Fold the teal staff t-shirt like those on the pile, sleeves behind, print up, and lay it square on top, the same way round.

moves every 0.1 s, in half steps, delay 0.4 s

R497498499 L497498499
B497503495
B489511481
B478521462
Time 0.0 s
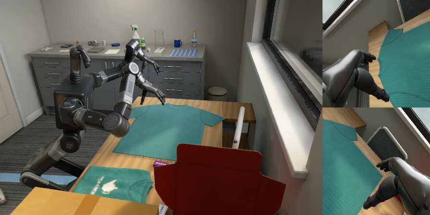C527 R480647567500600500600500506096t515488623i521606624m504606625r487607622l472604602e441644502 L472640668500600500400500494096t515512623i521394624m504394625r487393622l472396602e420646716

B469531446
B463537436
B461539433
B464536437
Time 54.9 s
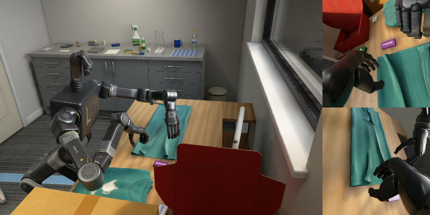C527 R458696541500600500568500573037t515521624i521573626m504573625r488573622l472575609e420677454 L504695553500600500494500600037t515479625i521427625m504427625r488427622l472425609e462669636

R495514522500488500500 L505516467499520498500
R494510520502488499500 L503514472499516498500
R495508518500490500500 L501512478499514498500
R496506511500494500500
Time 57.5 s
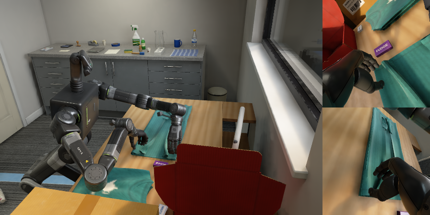C527 R456708550500600500552500585037t515521624i521573626m504573625r488573622l472575609e421683458 L506708539500600500523500597037t515479625i521427625m504427625r488427622l472425609e462670617

hold
hold
hold
hold
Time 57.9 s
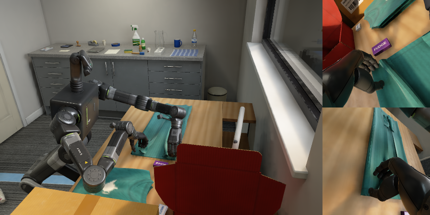C527 R456711550500600500552500585037t515521624i521573626m504573625r488573622l472575609e420684458 L506711538500600500523500597037t515479625i521427625m504427625r488427622l472425609e462671616

R498500501 L499498503
R499504503 L499502503
R499508503 L499506503499500498500
R499508503 L498508501
R498508501 L499508503
R498510501 L498508501
R498510501 L498508501
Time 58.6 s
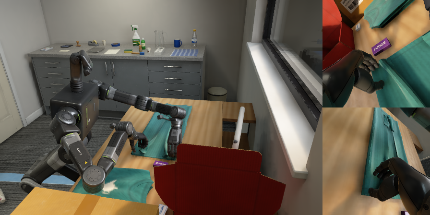C527 R456712550500600500552500585037t515521624i521573626m504573625r488573622l472575609e420685458 L506712538500600500523500597037t515479625i521427625m504427625r488427622l472425609e462672616

R498510501 L498508501
R498498501 L499498503m500499500
hold
Rt501499500
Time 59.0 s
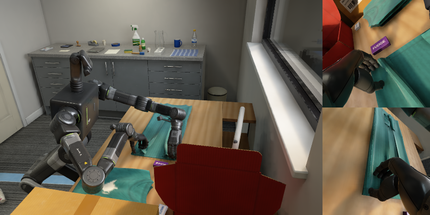C527 R456713550500600500552500585037t515521624i521573626m504573625r488573622l472575609e419686458 L506714538501600500523500597037t515479625i521427625m504428625r488427622l472425609e461673616

Lt500500499i501500500
hold
Ri500500499
Lm500499501
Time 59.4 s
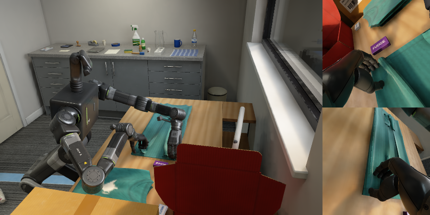C527 R456713550500600500552500585037t515521624i521573626m504573625r488573622l472575609e419685458 L506714538500600500523500597037t515479625i521427625m504428625r488427622l472425609e461673616

Lr500501500l500501500
Lt500495500i499503500m500501500r500505500l500505500
R498502501 L499500503t501489499i499505499m500503499
R498504501500498500500t501499501i500500501 L498502501t501488498i499506499m500504499r500504500l500504500
L498504501t500493499r500503500l500503500
L498504501t500499500i500502500r500503500l500503500
R498504501t500498500 Lt500503501r500503500l500503500
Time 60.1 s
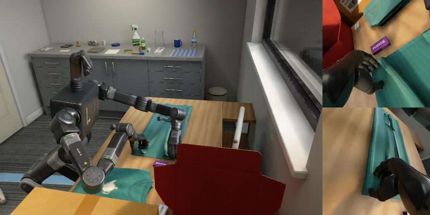C527 R456713550500600500552500585037t515521624i521573625m504573625r488573622l472575609e419685458 L506713538500600500523500597034t515477624i521428625m504428625r488429622l472428609e461673616

R498506501 L499504503m500501501r500503500l500503500
L499504503500500500500t499503501
L500506504t499503501i501500501
Rm500500501 L500506504r500501500l501501500
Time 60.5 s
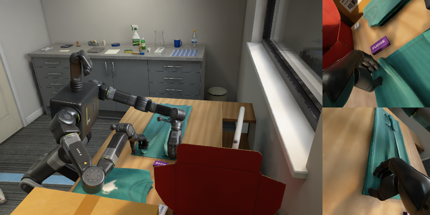C527 R456714550500600500551500586036t515521625i521573626m504573625r488573622l472575609e419685458 L506714538501600500523500597023t516470623i520433624m504431624r488435622l472433609e461673616

Lr500501500
Rt500497500 Lm500501500r500502500l500502500
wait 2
R499504503t500503501i500494500m500494500r500495500l500494500 L498506505t500494499i500504499m500503500
R500506504 L500506509t502481494i499511497m500506498
R503506505t500504500i500494499m500494499r500495500l500494500 L501506511t503469487i499518494m500510497
R503506507t500507500i500493500m500494500r500495500l500495500 L501504511t504468485i499518494m500510497r500501500l500501500
R504504509t500508499m500495500r500495500l500495500 L501502511t503479489i500514495m500508498r500503500l500503500
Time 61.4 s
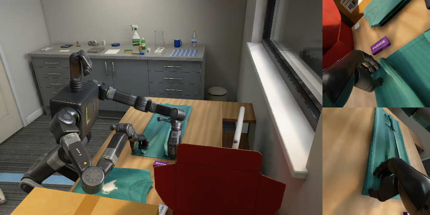C527 R456714550500600500551500586037t515521624i521573626m504573626r488573622l472575609e419686458 L506714538500600499523501597023t515471624i521433625m504433625r488438622l472436609e461673616

R504504509i500495500m500495500r500495500l500495500 L501504511t503479489i500515494m500507498r500503500
R503504507t500507500i500493500m500494500r500495500l501495500 L501506511i500517494m500507498r500504500l501504500
R502504508i500494500m500495500r500495500l501495500 L501506511t503483491i499516494m500508498r500504500l501504500
R502504508t501506500i500493500m500495500r500495500l500496500 L501506511t503482490i499517493m501509497
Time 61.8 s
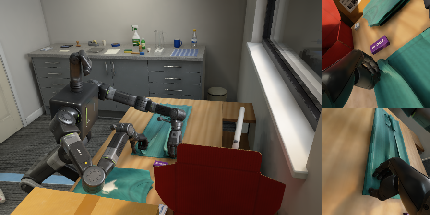C527 R456714551500600500551500586027t515523625i521565626m504565625r488566622l472567609e420686459 L506714539501600499523501597000t516454619i520441623m504441623r488439622l472437609e461673617

R502506510t501508499i500492499m500495500r500495500l500496500 Lt503481489i499518493m501509497r500503500l500503500
R504506509t501509499i500492499m500495500r500495500l500496500 L502506508t503480489m501509497r500503500l500503500
R504504509t501504499i500492499m500495500r500495500l500496500
Ri500493498m500495500r500495500l500496500 Lt502478487i495518492m500510496r500502500l500502500
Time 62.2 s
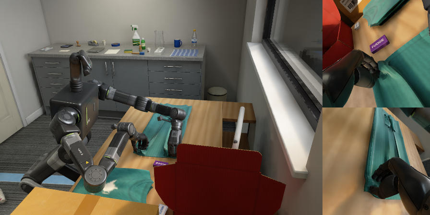C527 R457713552500600500551500586016t514528625i521559626m504559625r488560622l473561609e421686460 L506714540501600499523501597000t517450618i521443624m504443624r488443622l473442609e461673618

R500504504i500494498m500495500r500495500l500496500 Lt502477486r500502500l500502500
Rm500495500r500495500l500495500
Rt502517495i499493497m500497498r500495500l500495500 Lm500510496
Rt504532488i498486494m501494496 Lr500501500l500501500
